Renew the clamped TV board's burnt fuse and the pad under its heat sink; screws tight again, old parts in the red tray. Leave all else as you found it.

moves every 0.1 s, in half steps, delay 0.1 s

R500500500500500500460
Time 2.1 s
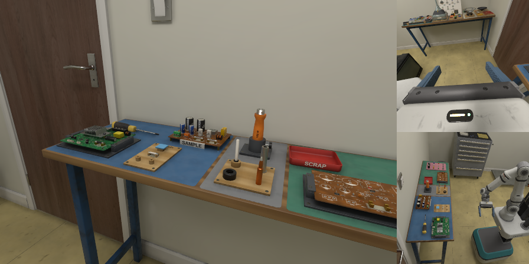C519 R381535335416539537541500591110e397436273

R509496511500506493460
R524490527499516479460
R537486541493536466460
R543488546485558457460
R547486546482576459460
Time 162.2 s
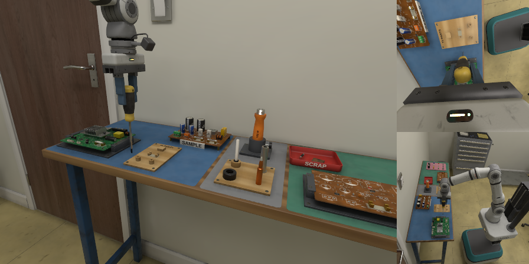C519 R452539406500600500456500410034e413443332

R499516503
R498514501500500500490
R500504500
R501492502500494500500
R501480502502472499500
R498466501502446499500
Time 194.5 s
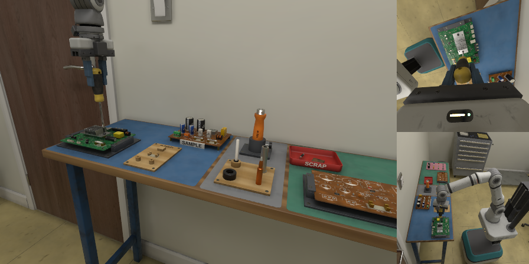C519 R424529425499600501552500586033e404444338

R500498500500382500500
R501500497500378500500
R501500497499376498500
R502500499499376498500
R500498500500376500500
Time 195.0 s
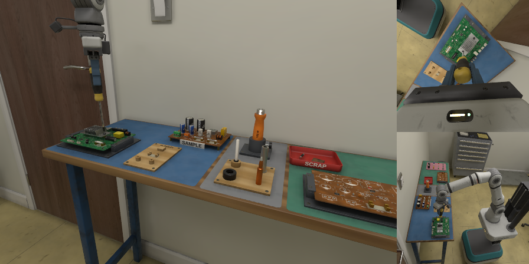C519 R424529425499600499452500588033e404445338

R502498499500376500500
R502498499500376500500
R500500500500376500500
R500500500500376500500
R500500500500376500500
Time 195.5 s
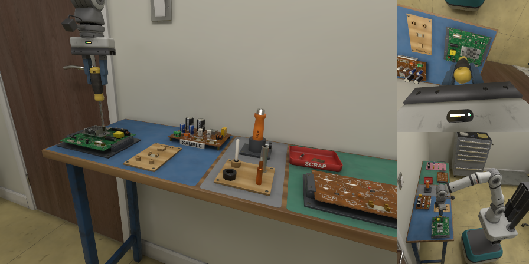C519 R424529425500600499400500498033e404445339

R501498502502376499500
R501498502502376499500
R500498500499376498500
R500500500499378498500
R500500500500378500500
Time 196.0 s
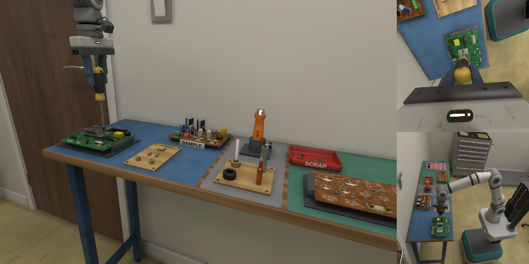C519 R425529425501600499456500410033e403445339

R500500500500376500500
R500498500500376500500
R498500501500376500500
R500502500500376500500
R500506500502384499500
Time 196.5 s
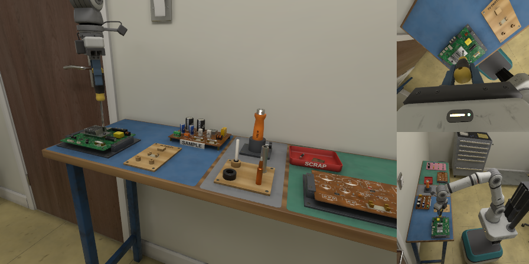C519 R424529425501600500559500419033e403444338

R500510500500424500500
R500514500500476500500
R500510500500542500500
R499504498500592500500
R500504500500616500500
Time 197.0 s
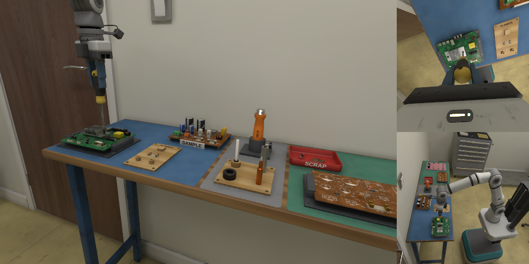C519 R425531425501600501577500436033e404445339

R500504500501622502500
R500504500501624502500
R499504498501624502500
R500504500501622502500
R500504500501622502500
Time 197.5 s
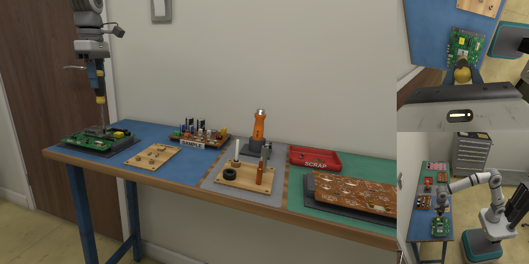C519 R425531425502600500481500402033e403445339

R500504500501624502500
R500504500501624502500
R500504500501622502500
R498504501501622502500
R498504501500624500500
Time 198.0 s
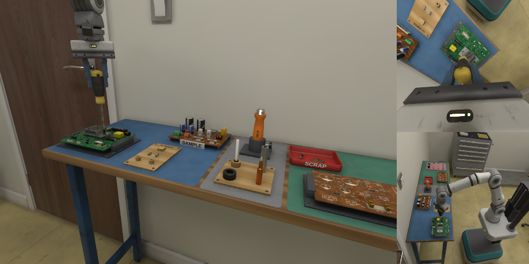C519 R425531425501600499405500469033e404445339

R498504501500624500500
R498504501501622502500
R500504500501622502500
R498504501501624502500
R498504501500616500500
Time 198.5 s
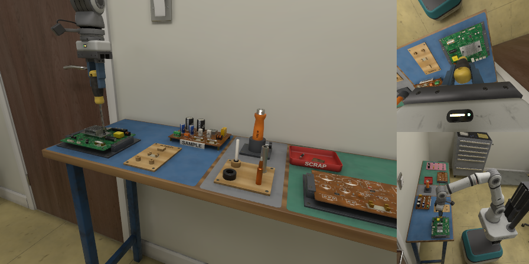C519 R424531425499600499427500569033e404445339

R498504501500576500500
R500504500500534500500
hold
hold
R500504500500548500500
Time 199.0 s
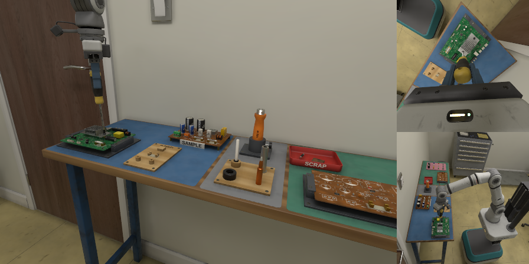C519 R424531425499600499463500593033e404445339

R500504500500588500500
R500504500500574500500
hold
R500504500500510500500
hold
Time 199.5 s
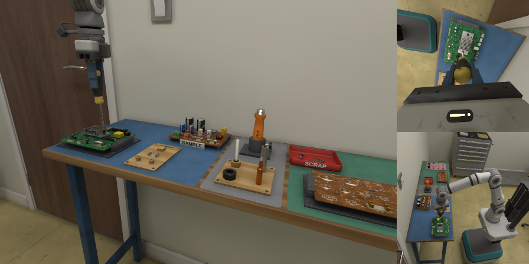C519 R424531425499600500503500600033e404445339

hold
R500504500500550500500
R501504502500588500500
R501504502500574500500
hold
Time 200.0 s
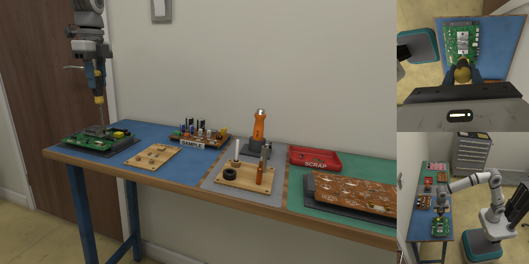C519 R424531425499600500539500592033e404445339

R500504500500510500500
hold
hold
R500502500500498500500
R500500500500492500500
R500492500
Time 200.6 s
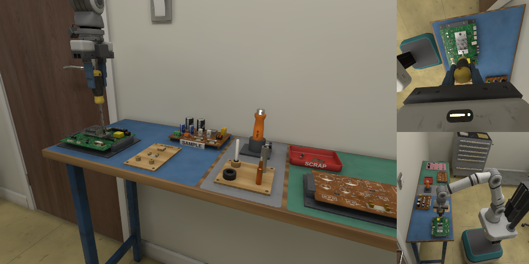C519 R424531425499600500543500590033e404445339

R500484500500490500500
R500484500500452500500
R502490499500408500500
R502492499500382500500
R501488502500378500500
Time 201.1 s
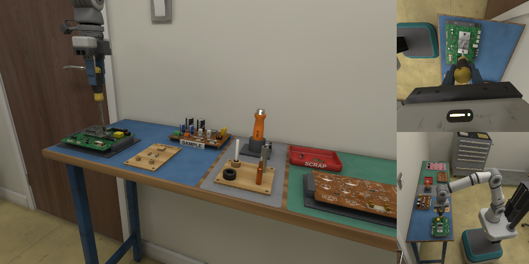C519 R424529425499600500510500600033e404444338

R497482502500378500500
R493482504499378498500
R486482504499378498500
R480484505500378500500
R476488508500378500500
